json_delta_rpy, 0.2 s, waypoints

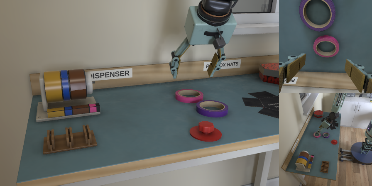R 839 217 113, 56 -11 -82, 19 98 0, 117. Camera 52 663 350, 90 -28 -34, -30 -95 0

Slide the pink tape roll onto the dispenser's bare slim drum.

{"arm": {"position": {"x": 10.4, "y": -2.6, "z": -21.0}, "rotation": {"roll": 0.0, "pitch": 0.0, "yaw": -0.1}}}
